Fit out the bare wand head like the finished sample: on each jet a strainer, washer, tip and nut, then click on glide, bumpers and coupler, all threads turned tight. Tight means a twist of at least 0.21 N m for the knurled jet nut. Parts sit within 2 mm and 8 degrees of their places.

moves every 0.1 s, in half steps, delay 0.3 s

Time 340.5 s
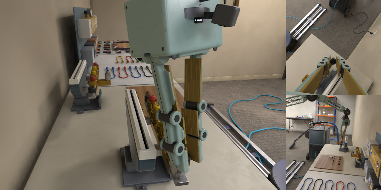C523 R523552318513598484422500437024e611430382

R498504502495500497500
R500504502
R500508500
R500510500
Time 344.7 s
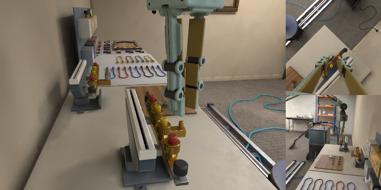C523 R526539343503600495430498428035e619405391

R515528610525484526500
R515526610525484528500
R515522601521484525500
R513520583518486520500
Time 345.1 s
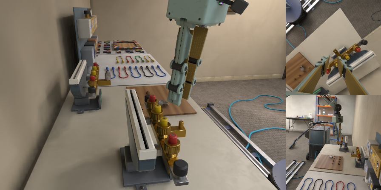C523 R529544366486599509439499421035e626391397

R509518572515490518500
R508516565513492515500
R508516559512492513500
R507516551512494513500
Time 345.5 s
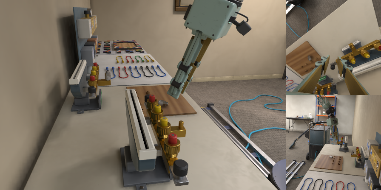C523 R531548385468593517448498414035e631382402

R507514551510494512500
R507512551510494512500
R507512553508494512500
R507514551508494512500
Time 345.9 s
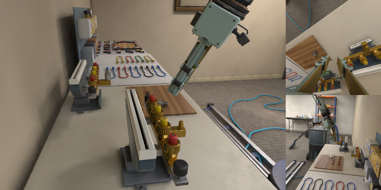C523 R533551397458588521454499411035e631380405

R507514553508494512500
R507512553508494512500
R508516559507492514500
R507520563505492513500
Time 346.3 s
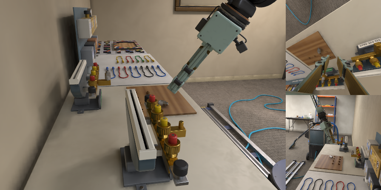C523 R535554408450583523458500409035e630380408

R506522565505492513500
R504532575507494514500
R502546582507492516500
R493556570504494511500
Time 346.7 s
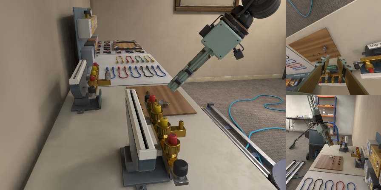C523 R536557420441577523463499407035e627381413

R488556546
R485546521
R490532508
R493518503
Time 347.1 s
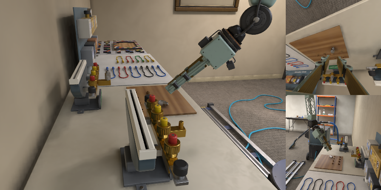C523 R536567436433571522468499405035e618390422

R496508501
hold
hold
hold
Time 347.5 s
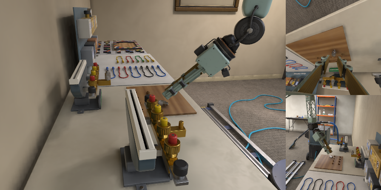C523 R534573437433571522468500405035e613397423

hold
R494520501502498500500
R485538503502494500500
R483546504
R487534505
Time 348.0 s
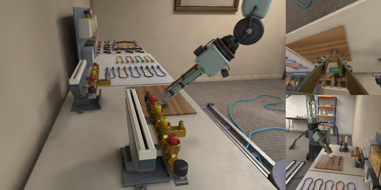C523 R533573437433571523468500405035e613397423

R491522502
R493516503
hold
hold
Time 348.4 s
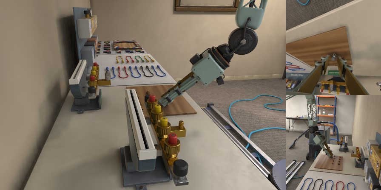C523 R530581438433571522470501405035e609405424

hold
hold
R500500500498500500479
hold
R500500500500500500500
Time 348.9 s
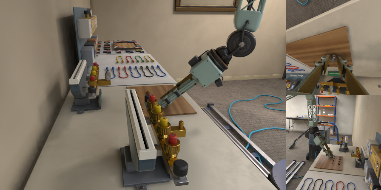C523 R530583438433571521470501405035e607407425

hold
hold
hold
R501490496
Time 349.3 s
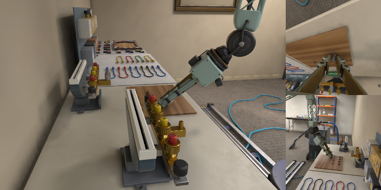C523 R530583438433571521470500405023e608406425

R501472488498502500500
R501456466490510498500
R502450437477524495500
R504454417463538490500
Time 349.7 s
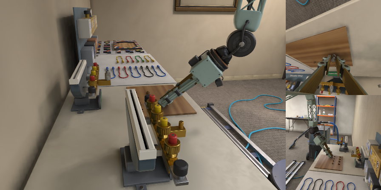C523 R530582438433571521470500405022e608406425

R503460411452546485500
R503466411444548484500
R500470414440548485500
R500470416436550484500
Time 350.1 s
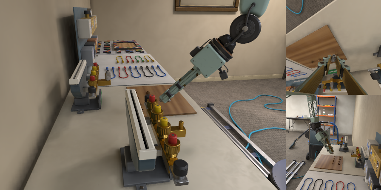C523 R530573427438576520455487412022e615396418

R501472420434550482500
R499470422431550481500
R499468422429550478500
R495468421427550478500
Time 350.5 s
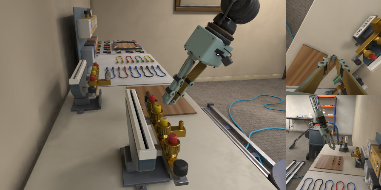C523 R531567409452587508425464445022e622387417

R497468420427548476500
R494464415427548478500
R499466412427546478500
R499468414432540481500
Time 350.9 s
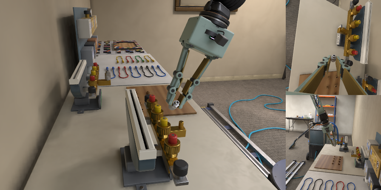C523 R533562393463591481408461496022e623384423

R498472418440532483500
R500480433456520488500
R500488453475510494500
R502496472488504497500
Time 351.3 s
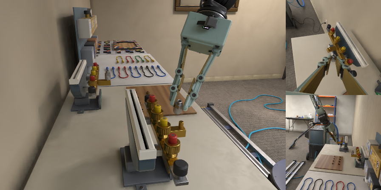C523 R532554374464580452410485541022e621385427

R501502484
R502506492
R500506498
R500504500
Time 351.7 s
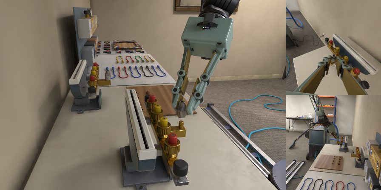C523 R532551363463571440415500552022e619388426

hold
hold
hold
R502502500498500502500
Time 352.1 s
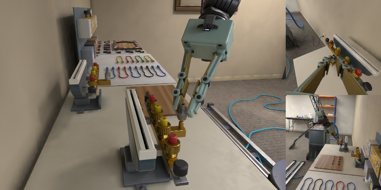C523 R532552362463571440415500552022e618389425

R502504502495500503500
R502504502493500505500
R502504502493500503500
R502506502
R500508500
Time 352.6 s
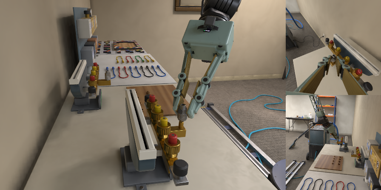C523 R532553363463570439415500552022e618389425

R500510500
R500510500
hold
R500508502500500500500
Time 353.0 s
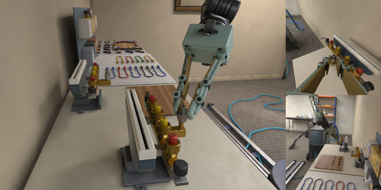C523 R532554363462567437415501552022e616391426

hold
hold
R498506500
R496504499
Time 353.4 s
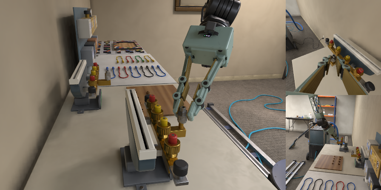C523 R532555363461567436415500552022e616392427

hold
R501504496
hold
R504502499
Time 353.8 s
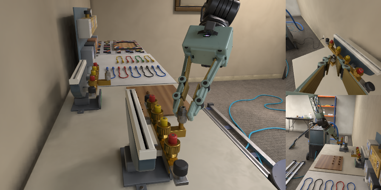C523 R532555363462567436415500552022e616392426

hold
R504500501
R503500503
hold
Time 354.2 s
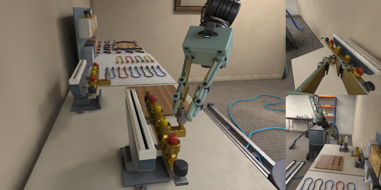C523 R532555363461567437415500552022e616392426

R502500502
R500498502
R498498500
R498500498
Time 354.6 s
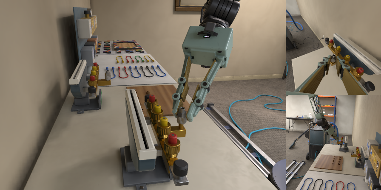C523 R532555363461567436415500552022e616393426

R500502498
R502502498
R502502500
hold
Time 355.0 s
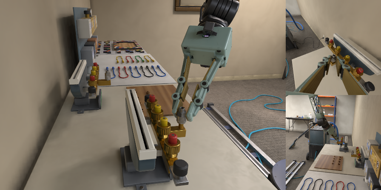C523 R532555363462567437414500552022e616393426

hold
hold
R502506500
R502512500
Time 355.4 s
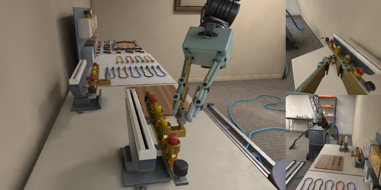C523 R532556363461567437415500552022e615393426

R500516498
R500514498
hold
hold
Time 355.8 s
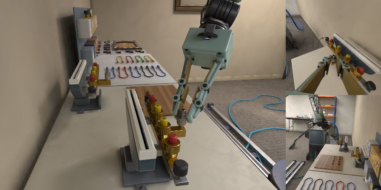C523 R532557363461567437415500552022e615394426

hold
R500500500500498500510
R500500500500500500507
R500500500500500500500
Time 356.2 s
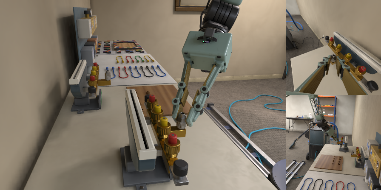C523 R532559363461567437415500552022e614395426

hold
R500498500
R498490498
R495478493
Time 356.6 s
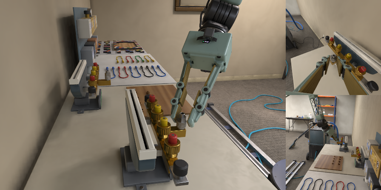C523 R532559363462567437414500552029e614395426

R492472490
R494472490
R496478491
R495482493
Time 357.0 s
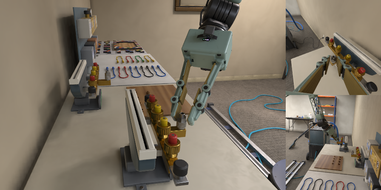C523 R532556362462567436414500552029e615394426

R497490495
hold
hold
hold
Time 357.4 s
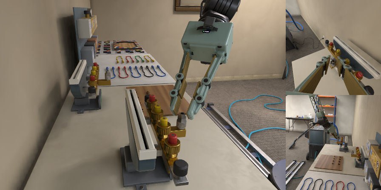C523 R531552360462567437414500552029e617390425

R500500500500500500478
hold
hold
hold
hold
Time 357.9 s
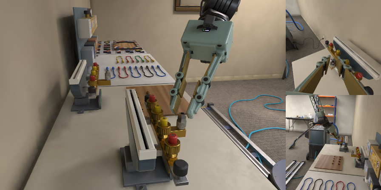C523 R531551360462567437414500552029e617390425

hold
hold
hold
R500504500
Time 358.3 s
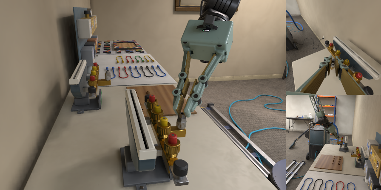C523 R531551360462567437414500552012e617390425

R500512500
R500518500
R500524500
R500528500
R500530500
R500530500
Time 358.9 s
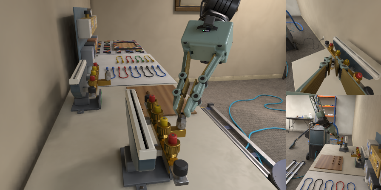C523 R531551360461566436414500552012e617391425

hold
hold
R500518498
R500508498
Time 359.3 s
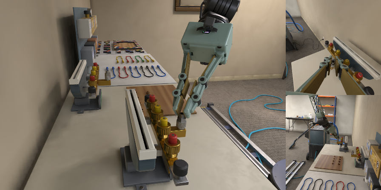C523 R531552360461566435414500552012e616392425

R500502498
R500496500
hold
R500494500
hold
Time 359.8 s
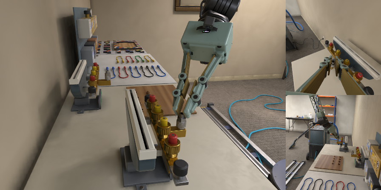C523 R530552360461567436414500552012e617391425

hold
hold
hold
R500488500
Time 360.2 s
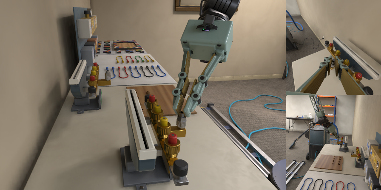C523 R530551360462567437414500552012e618390425

R500478500
R502476500
R500482500
R500488500
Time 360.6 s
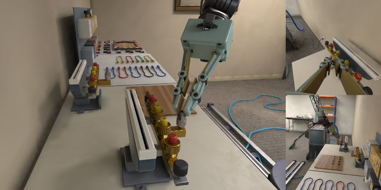C523 R530549360462567437415500552012e618390425

R500492500
hold
hold
hold
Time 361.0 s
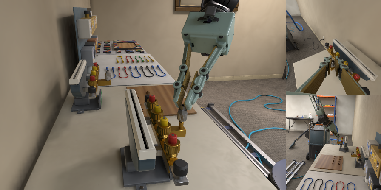C523 R531546360462567437414500552012e620387425

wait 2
R500502500
R500506500
R500510500
R500510500
R500508500
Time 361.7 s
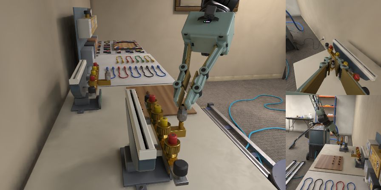C523 R531546360462567437414500552012e620386426

R500506500
hold
hold
hold
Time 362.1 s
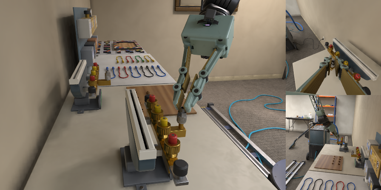C523 R531548360462567437414500552012e619388425

hold
R500506500
R500512500
R500516500
R500514500
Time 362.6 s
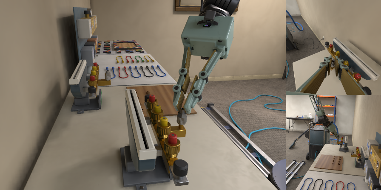C523 R531548360462567437414500552012e619388425

R500516500
R500518500
R502520500
R500526500
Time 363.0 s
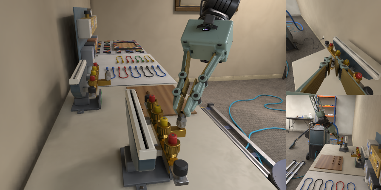C523 R531551360462567437414500552012e617390425

R500530500
R500532500
hold
hold
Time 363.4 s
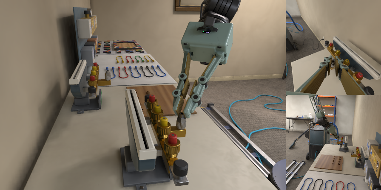C523 R530552360461566436414500552012e616391425

R500518498
R500508498
R500500498
R500496498
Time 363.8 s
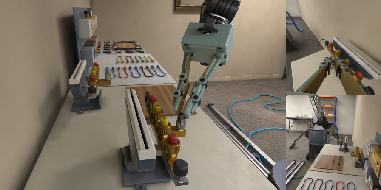C523 R531552360461565435414500552012e616392426

R500494500
R500492500
hold
hold
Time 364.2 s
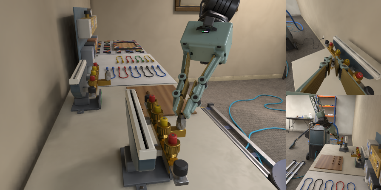C523 R530552360462567437414500552012e617391425

R500492500498500502523
hold
R502496500500500500500
hold
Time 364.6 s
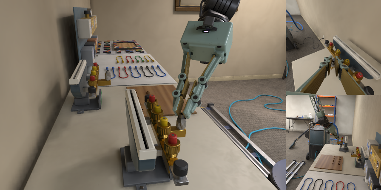C523 R530552360462568437415500552012e617391425

hold
hold
R502490500
R506468501
